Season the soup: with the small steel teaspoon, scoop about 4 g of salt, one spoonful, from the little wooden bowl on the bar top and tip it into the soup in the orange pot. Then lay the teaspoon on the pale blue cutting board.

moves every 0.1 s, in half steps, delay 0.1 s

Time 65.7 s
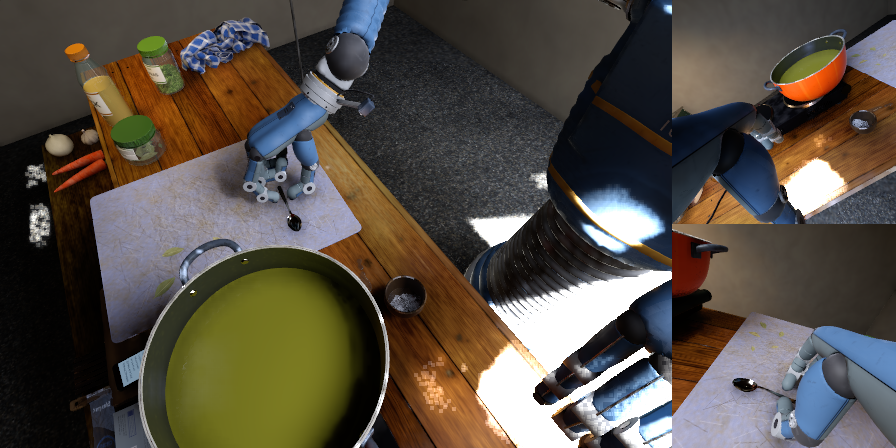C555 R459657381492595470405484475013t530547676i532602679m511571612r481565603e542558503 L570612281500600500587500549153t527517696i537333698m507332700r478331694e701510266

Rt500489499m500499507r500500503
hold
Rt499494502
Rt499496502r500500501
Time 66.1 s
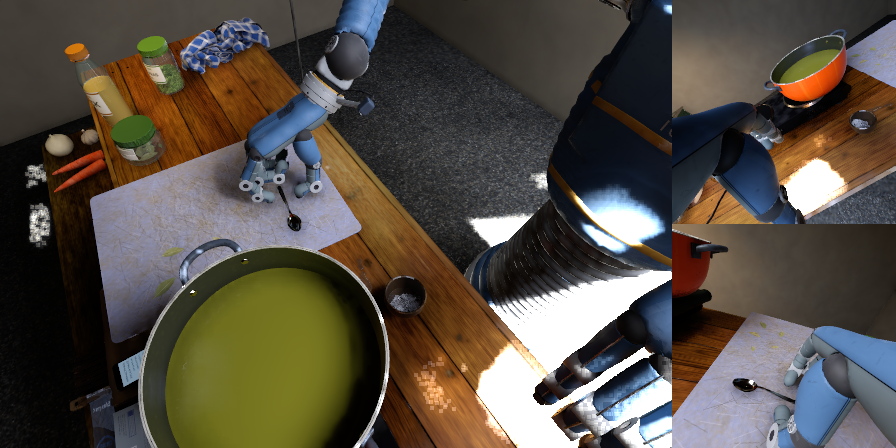C555 R459657381492595470404484475024t530538674i531606679m511570619r481565606e542558503 L570612281500600500587500549153t527517696i537333698m507332700r478331694e701510266

Rt499498502
Rt499501501
Rt499502501
Rt499503501
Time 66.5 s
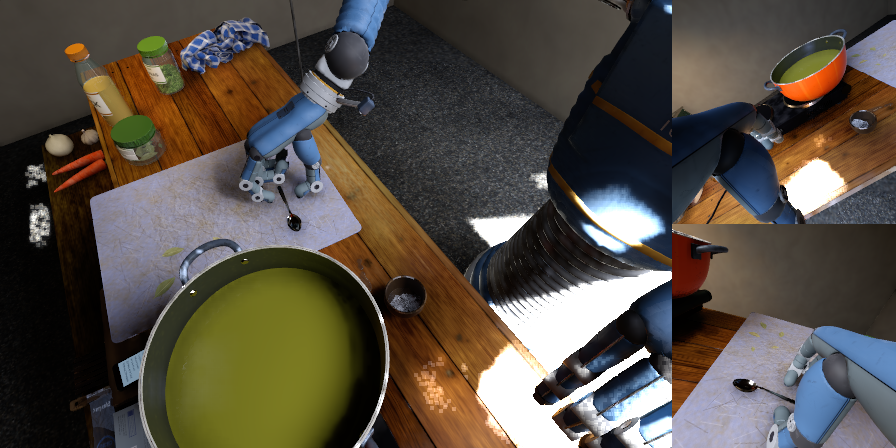C555 R459657381492595470404484475024t530538676i531606679m511570619r481565607e542558503 L570612281500600500587500549153t527517696i537333698m507332700r478331694e701510266

Rt499503501m500500501
Rt499503501
hold
Rt499502500
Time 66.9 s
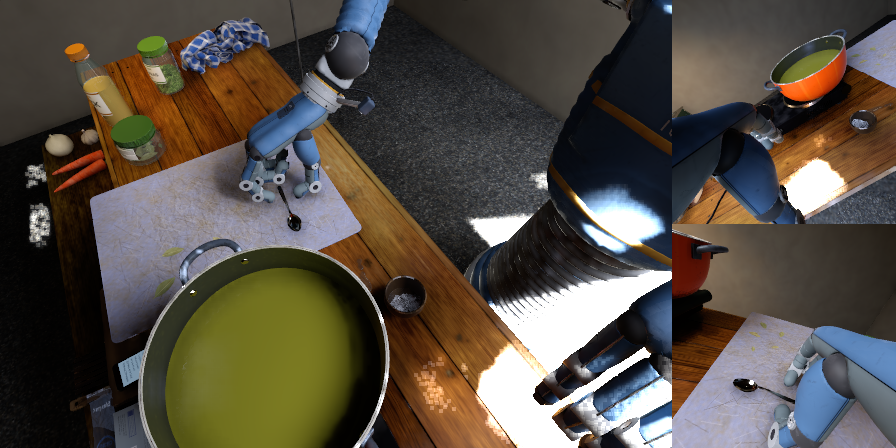C555 R459657381492595470404484475021t529541676i531606679m511570620r481565607e542558503 L570612281500600500587500549153t527517696i537333698m507332700r478331694e701510266

hold
hold
R503494500
R504482502
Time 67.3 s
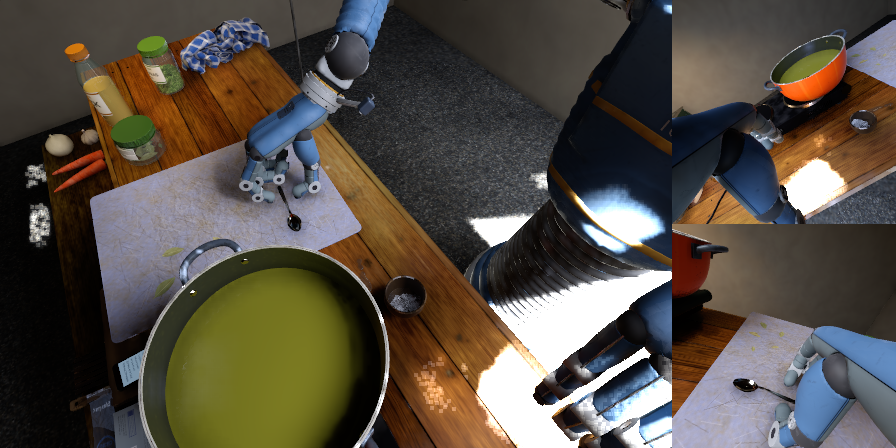C555 R459657381492595470404484475019t529542676i531606679m511570620r481565607e542558503 L570612281500600500587500549153t527517696i537333698m507332700r478331694e701510266

R506460503t500501500
R508432503e508478503
R517408506t501501500
R528392512
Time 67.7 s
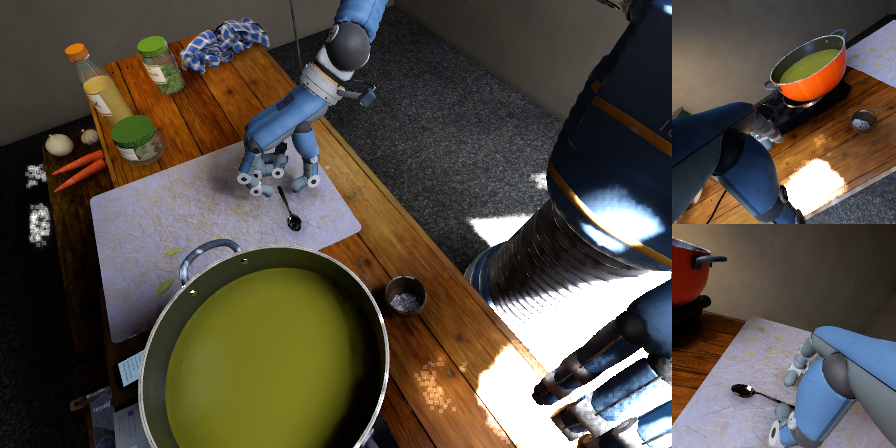C555 R460649382492595470404484475019t529543676i531606679m511570620r481565607e544555505 L570612281500600500587500549153t527517696i537333698m507332700r478331694e701510266

R539388518
R546396522
R548418524
R542442521
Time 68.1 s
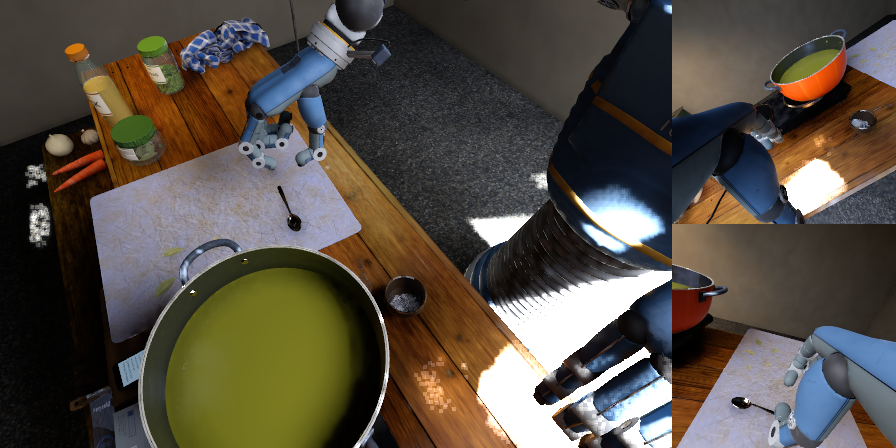C555 R466632385491595470405483476019t529543676i531606679m511570620r481565607e550548513 L570612281500600500587500549153t527517696i537333698m507332700r478331694e701510265

R534464515
hold
hold
R506496500
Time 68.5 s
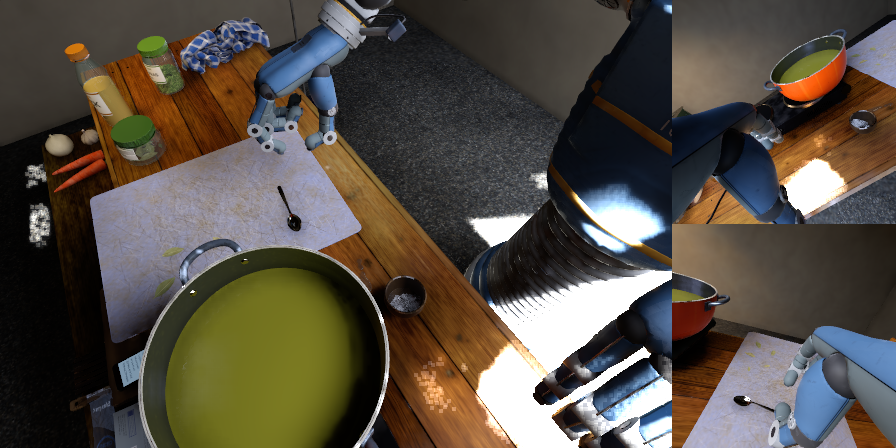C555 R470628387491595470405483475019t529543676i531606679m511570620r481565607e552546516 L570612282500600500587500549153t527517696i537333698m507332700r478331694e701510266

hold
hold
hold
hold
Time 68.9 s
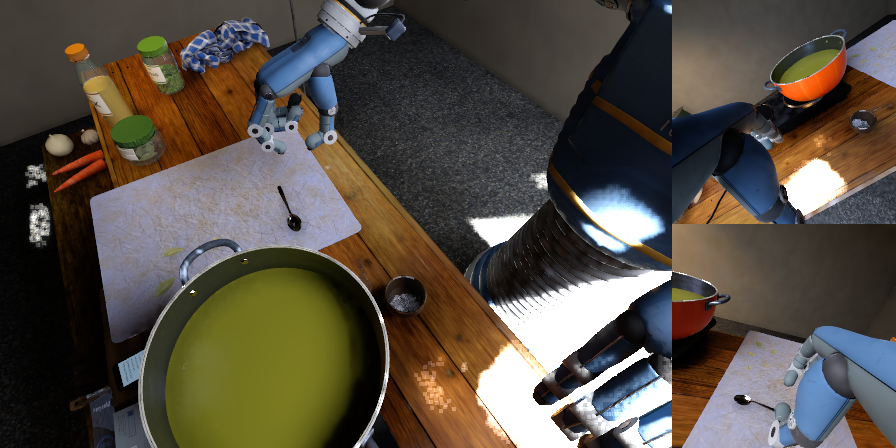C555 R470628387492595470405484475019t529543676i531606679m511570620r481565607e552546516 L570612282500600500587500549153t527517696i537333698m507332700r478331694e701510266

hold
hold
hold
hold
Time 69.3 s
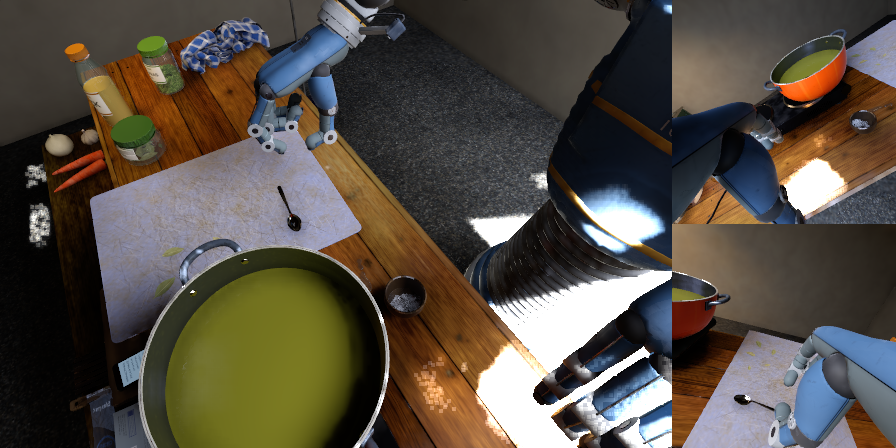C555 R470628387492595470405484475019t529543676i531606679m511570620r481565607e552546516 L570612281500600500587500549153t527517696i537333698m507332700r478331694e701510266

hold
hold
hold
hold
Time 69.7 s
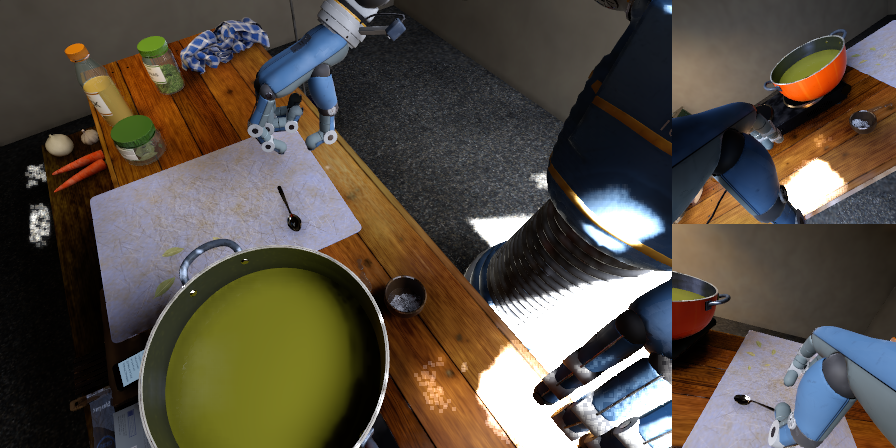C555 R470628387492595470405484475019t529543676i531606679m511570620r481565607e552546516 L570612282500600500587500549153t527517696i537333698m507332700r478331694e701510266

hold
hold
hold
hold
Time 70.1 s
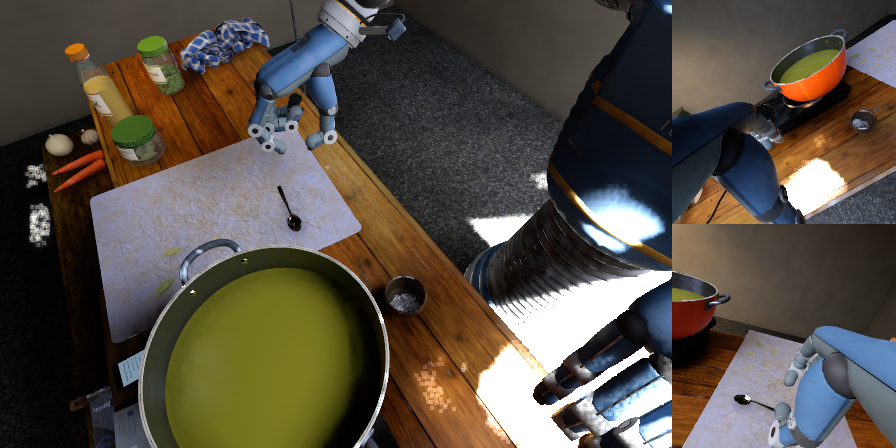C555 R470628387492595470405484475019t529543676i531606679m511570620r481565607e552546516 L570612281500600500587500549153t527517696i537333698m507332700r478331694e701510266

hold
hold
hold
hold
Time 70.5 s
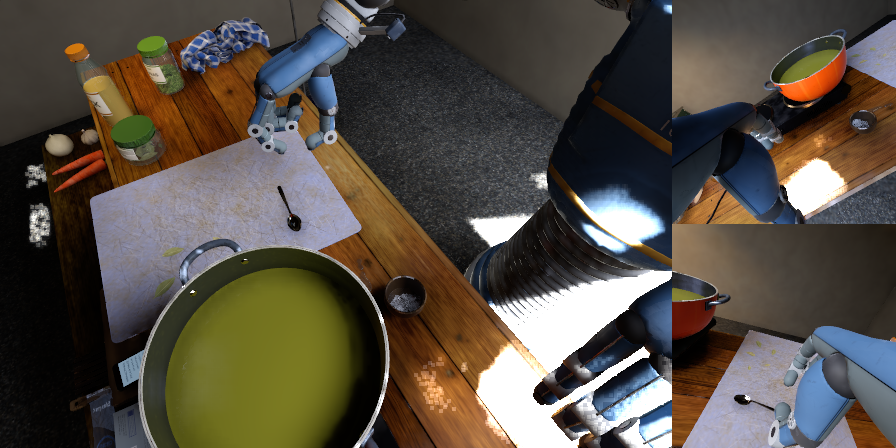C555 R470628387492595470405484475019t529543676i531606679m511570620r481565607e552546516 L570612281500600500587500549153t527517696i537333698m507332700r478331694e701510266

done
